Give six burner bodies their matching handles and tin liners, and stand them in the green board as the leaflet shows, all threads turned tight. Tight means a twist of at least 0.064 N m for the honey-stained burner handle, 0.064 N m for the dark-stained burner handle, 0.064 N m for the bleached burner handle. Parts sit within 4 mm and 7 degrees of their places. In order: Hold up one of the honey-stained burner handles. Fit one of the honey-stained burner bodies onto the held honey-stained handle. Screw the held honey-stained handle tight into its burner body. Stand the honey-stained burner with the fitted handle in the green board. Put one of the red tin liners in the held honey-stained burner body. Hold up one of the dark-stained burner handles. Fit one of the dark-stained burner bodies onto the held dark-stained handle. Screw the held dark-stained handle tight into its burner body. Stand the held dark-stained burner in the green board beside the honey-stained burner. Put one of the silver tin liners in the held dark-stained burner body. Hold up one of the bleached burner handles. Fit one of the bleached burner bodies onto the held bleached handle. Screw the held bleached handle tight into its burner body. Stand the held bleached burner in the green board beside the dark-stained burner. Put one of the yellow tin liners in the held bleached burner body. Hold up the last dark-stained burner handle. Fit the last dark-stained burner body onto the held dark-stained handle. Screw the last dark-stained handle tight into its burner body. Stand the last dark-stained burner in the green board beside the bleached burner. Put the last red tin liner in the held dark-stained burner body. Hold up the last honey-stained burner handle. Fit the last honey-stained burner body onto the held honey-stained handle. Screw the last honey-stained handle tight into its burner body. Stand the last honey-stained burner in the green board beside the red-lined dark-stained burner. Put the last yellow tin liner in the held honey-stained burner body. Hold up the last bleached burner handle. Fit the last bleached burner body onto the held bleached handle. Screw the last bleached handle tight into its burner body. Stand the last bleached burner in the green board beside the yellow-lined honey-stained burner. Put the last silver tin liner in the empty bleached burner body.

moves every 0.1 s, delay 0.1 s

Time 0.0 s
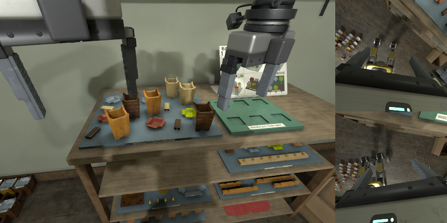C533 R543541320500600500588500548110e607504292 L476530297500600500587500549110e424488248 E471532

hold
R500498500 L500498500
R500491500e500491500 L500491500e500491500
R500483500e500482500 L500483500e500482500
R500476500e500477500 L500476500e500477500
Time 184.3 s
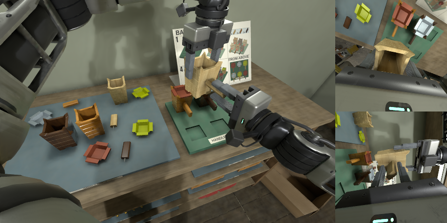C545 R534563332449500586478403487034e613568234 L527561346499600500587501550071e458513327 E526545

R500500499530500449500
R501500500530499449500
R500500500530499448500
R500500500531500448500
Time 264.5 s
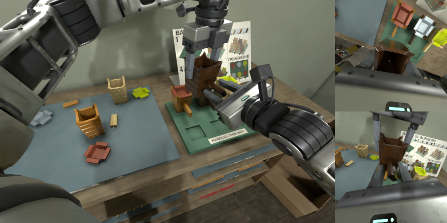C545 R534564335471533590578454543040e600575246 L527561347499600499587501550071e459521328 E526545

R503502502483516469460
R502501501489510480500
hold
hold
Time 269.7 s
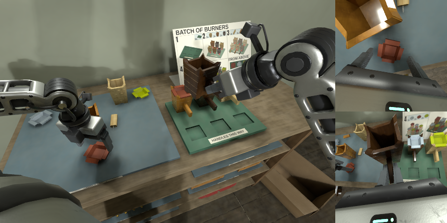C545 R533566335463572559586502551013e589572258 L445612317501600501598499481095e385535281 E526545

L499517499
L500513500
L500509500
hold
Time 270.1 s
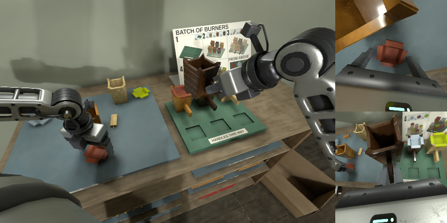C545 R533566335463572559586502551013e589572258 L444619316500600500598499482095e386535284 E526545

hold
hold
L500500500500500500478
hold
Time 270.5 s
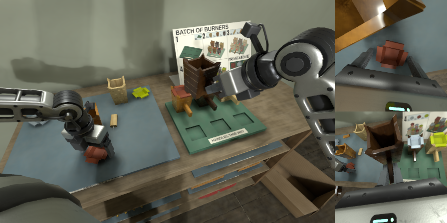C545 R533566335463572559586502551013e589572258 L444620316501600500598499482095e386535284 E526545

hold
hold
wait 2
L506483501500499500500
L513466504500497500500
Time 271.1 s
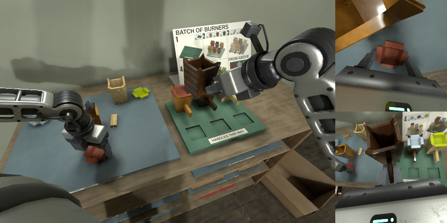C545 R533566335463572559586502551013e589572258 L445618316501600500598499483077e386535284 E526545

L524456509500494500500
L534453513500491500500
L540452515499490501500
L542452515499489501500
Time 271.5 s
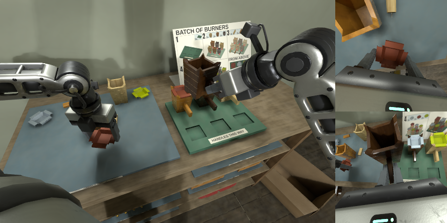C545 R533566335463572559586502551013e589572258 L456601320500600500600500492077e389534289 E526545

Re499500500 L543452515500488500500e531479541
L543452515500488500500
L542452516500488500500
L542452515499487500500
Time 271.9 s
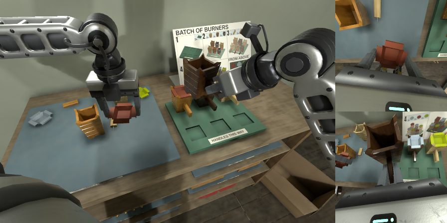C545 R533566335463572559586502551013e589572258 L476578328499600500599501512077e406524310 E526545

L542452515499487500500
L542453515500488500500e541470519
L543454516500488500500
L545456516500488500500
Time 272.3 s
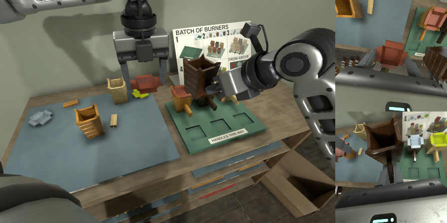C545 R533566335463572559586502551013e589572258 L494557334499600498595501530077e425511320 E526545

L549462518500488500500
L552470519501489500500
L553482519501490500500
L549494518501492500500
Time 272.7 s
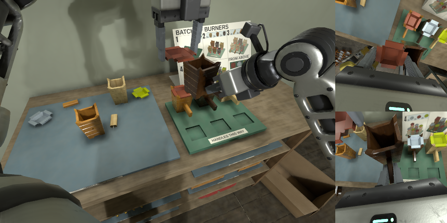C545 R533566335463572559586502551013e589572258 L513544341499600498590502544077e442504323 E526545

L536506514500495500500
L522513510501497499500
L510511505501498499500
L503505502
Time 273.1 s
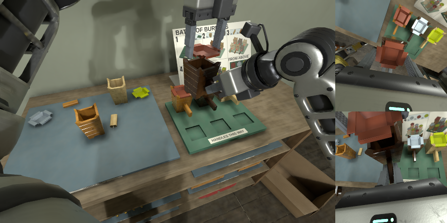C545 R533566335463572559586502551013e589572258 L527547346499600498586502551077e460504324 E526545

L500501501500500500500
hold
L499502500
L498509500500500499500e495501501
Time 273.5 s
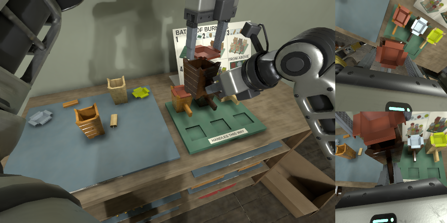C545 R533566335463572559586502551013e589572258 L527547346499600498586502551077e460505324 E526545

L498516500499500498500
L498516500499500498500
L499514500
L500509500
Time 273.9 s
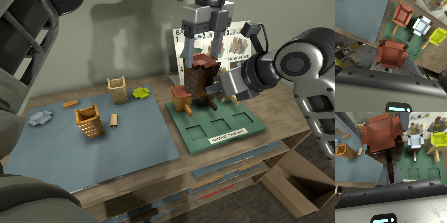C545 R533566335463572559586502551013e589572258 L526553346501600497586500551077e458507325 E526545

L500506499
L500503499
L500502500
hold
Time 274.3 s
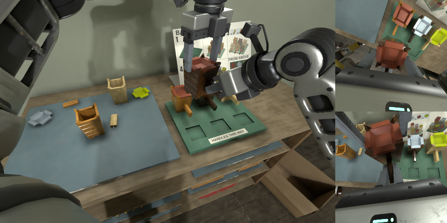C545 R533566335463572559586502551013e589572258 L526555346501600497586500551077e457508325 E526545

hold
L500500500500500500515
hold
hold
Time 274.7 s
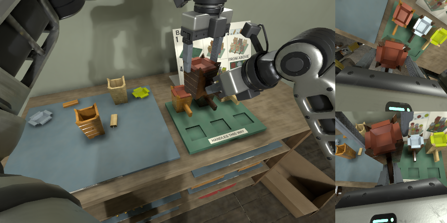C545 R533566335463572559586502551013e589572258 L526556346502600497586500551092e457508325 E526545

hold
L500497500
L499486500500498500500
L494476499500494500500
L477479495500482500500
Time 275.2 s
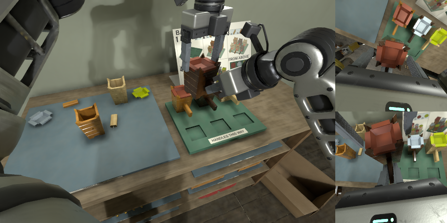C545 R533566335463572559586502551013e589572258 L526553346502600497585500552092e458507325 E526545

R502500500501501501500 L458489491500469500460
R510504501 L444500491500459500460e442496491
R520510503501502500500 L440507494500452500465
R532518505500503500500 L443514500500449499500
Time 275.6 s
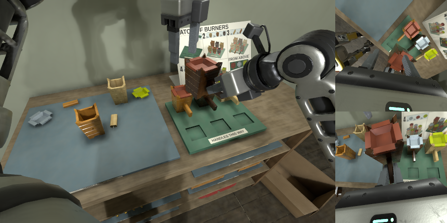C545 R537567335463571560587502550013e591574256 L508548343503600499550499587052e435504321 E526545

R539525506501504500500 L445519506500448500500
R543528507501505500500 L449522512499447500500
R545529507501506500500 L453523515499447500500e464515485
R546529507501506500500 L455524517499448500500e469514485
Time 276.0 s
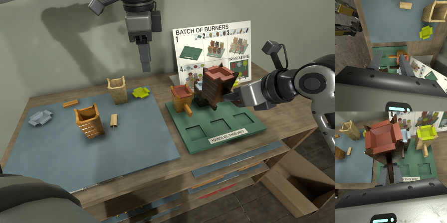C545 R553578338467571563590502544013e597578246 L485556346504600501475500597046e416511315 E526545

R546530507501506500500 L456524517500448500500e473515485
R545530507501506500500 L457524517500448500500e476517486
R544530507501506500500 L458524517500448500500e480515487
R540528506502505500500 L458524517500448499500
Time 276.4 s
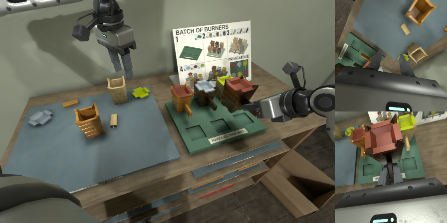C545 R573591341473570566593502537013e601581238 L466567354503600503415501552046e405518308 E526545

R534527505501504500500 L458523517500448499500
R522525503 L457523517499448500500
R511523501 L457524517499448500500
R504514500501501500500 L457525517500448499500
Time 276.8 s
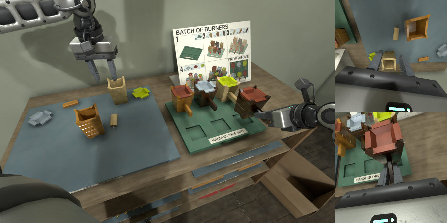C545 R584601343476569568595502532013e601582236 L450576360501600504401502487046e401523305 E526545

L456525517500448499500
L455525517499449500500
L455525518499449500500e500503500
L453526519499448499500e502503503
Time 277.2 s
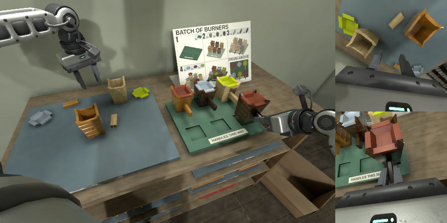C545 R585605343476569569595501532013e601583234 L431587367500600503438502422046e398527302 E526545

L452527520500448499500
L450529519499450499500
L451530519499453500500
L459529517500463500500
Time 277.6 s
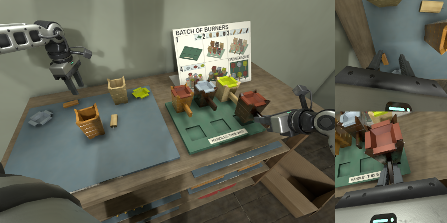C545 R586605343476569569595501532013e601583234 L410599376500600501510501400046e400529305 E526545

L471526513500474500500
L485516507501487500500
L496506503501496500500
L500500500
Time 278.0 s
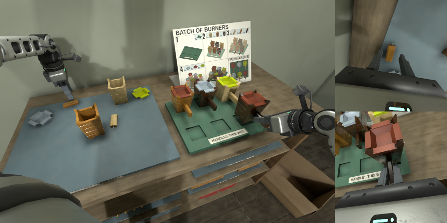C545 R585605342476569569595501532013e601583234 L397609381500600500549500413046e408534312 E526545

hold
R500500501
R500503500500499501500
R501507500 L500502500
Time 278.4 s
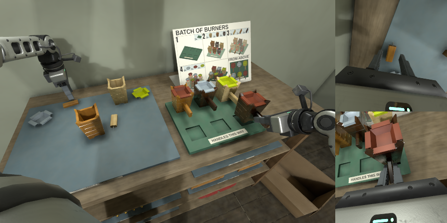C545 R585605343476569569595501532013e601583234 L397609381500600500549500413046e407534312 E526545

R501509500500499501500 L501511499
R500509500 L502521499499500500500
R500507500500500500500 L502523499
R500506500 L501519500
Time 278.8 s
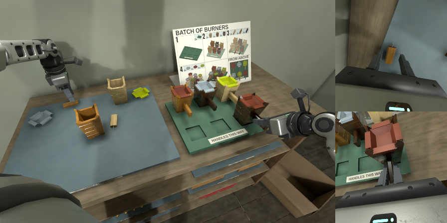C545 R586609343474569568594503533013e600584234 L397614381500600500549500413046e409536313 E526545

R500504499 L500513500
L501509500
R500501500 L500504500
hold
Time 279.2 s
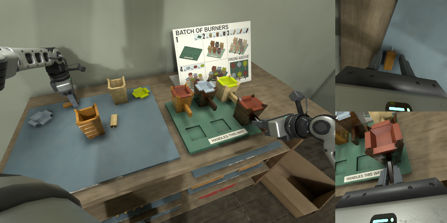C545 R586611343475569568594502533013e600584234 L398620380500600499549499413046e411539315 E526545

hold
L500500500500500500460
L500500500500500500460
L500500500500500500465
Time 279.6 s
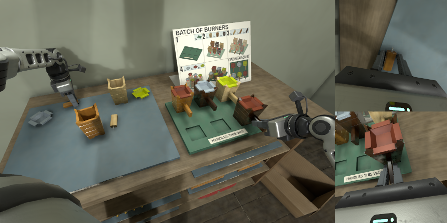C545 R586611343475569568594502533013e600584234 L398620381500600500549500413024e411539315 E526545

hold
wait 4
R500501500499500500523
hold
hold
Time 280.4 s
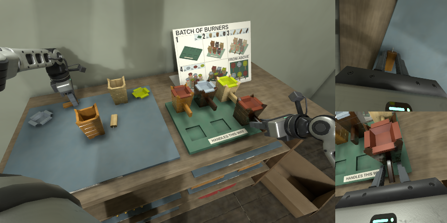C545 R586611343475569568594502533036e600584234 L398620380500600500549500413024e411539315 E526545

R500499500
R501487497503499500500 L504492498500503500500
R502467492507496498500 L512478495500510500500
R496451486516489493500 L525468490500522500500
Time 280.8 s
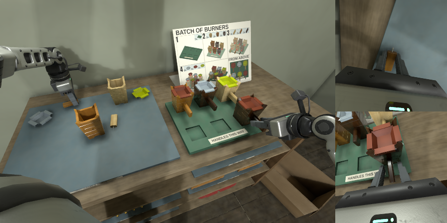C545 R586607342474567569594501534036e600584233 L399618380500600499546500411024e410538314 E526545

R483444481529481487500 L540466484500534500500
R471448478538476481500 L551468480500543500500
R463455476540475476500 L555469478500549500500
R458463476540477472500 L555471478499552500500
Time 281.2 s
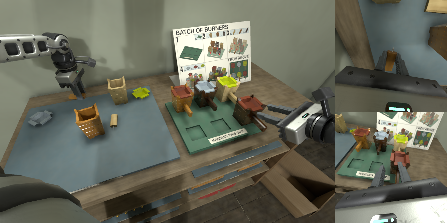C545 R578585333464540584578463551036e606584221 L417604373500600501495501400024e401531306 E526545

R455468476539480468500 L554472478499553500500e499490497
R453470475538484466500 L552472479499553500500
R452470474536488464500 L551473480499553500500
R454473478532492467500 L549475480499553500500
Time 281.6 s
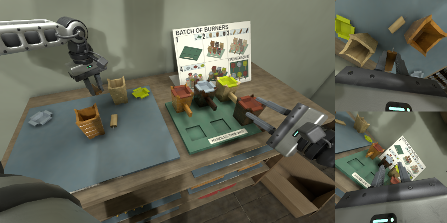C545 R558571323452511587533410530036e608584210 L439591364499600501426500433024e399527304 E526545

R459478487524496475500 L548474481499553500500
R472486495515499485500 L548474481499553500500
R487493499506500493500 L548475481499553500500e518485514
L547475481499553500500e520483514
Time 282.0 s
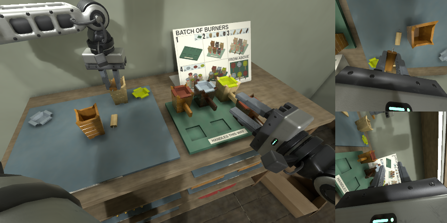C545 R544563318450500587501400501036e604589211 L460580356499600501400499506024e404524308 E526545

L547474481499553500500e523483515
L547474481499553500500e526483515
L547475481500553500500
L548475482500553499500
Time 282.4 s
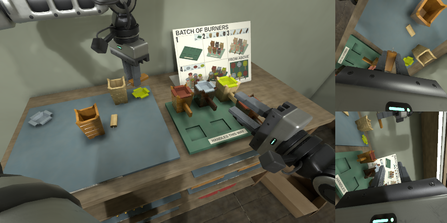C545 R544563318450501587500400501036e603589211 L480569348499600501434499575024e414516315 E526545

L550474482499553499500
L553475482499553500500e543482513
L556477483500553500500
L560481487500553500500
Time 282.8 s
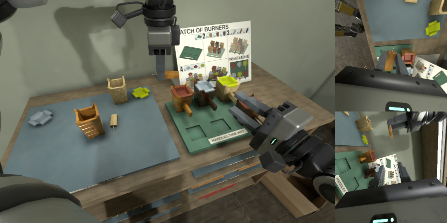C545 R544563318450501587500400501036e603589211 L505557339500600501516499599024e435507322 E526545

L562487490499551500500
L560498491499547500500
L553512490500541499500
L538522489501531499500
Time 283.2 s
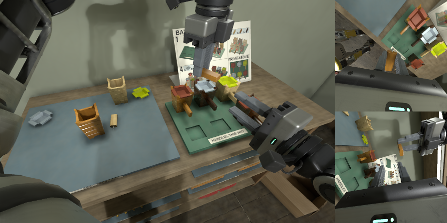C545 R544563318450501587500400501036e603589211 L528555335499600500571501570024e454507325 E526545

L521527490501519499500e517510502
L509523492500510499500e506508502
Le501504501
L500503499
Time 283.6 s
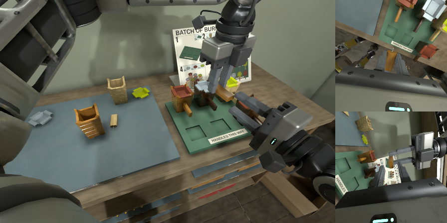C545 R544563318450501587500400501036e603589211 L536565331500600500587500549024e464511326 E526545

hold
hold
R495501509501500500492
R491502517502500501500
R489501521 L500500501
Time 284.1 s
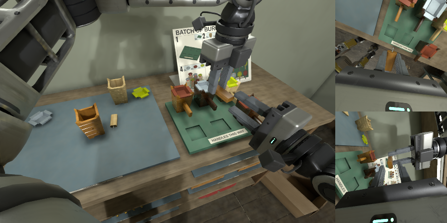C545 R543563319450500587500400500036e602589213 L536564331500600500587500550024e464511326 E526545

R489501519
R492500514
R495500509
hold
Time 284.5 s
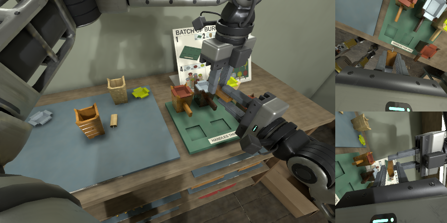C545 R539563327450499587501400499028e598591221 L536564331500600500587500550024e464511326 E526545

hold
hold
R500500500500500500472
hold
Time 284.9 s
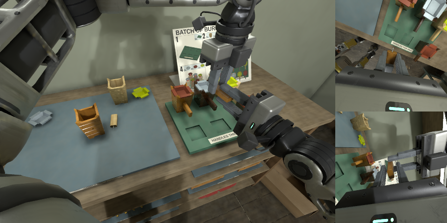C545 R538563328450499587501400499023e597592222 L536564331500600500587500550024e464511326 E526545

hold
hold
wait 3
L500501500500500500520
hold
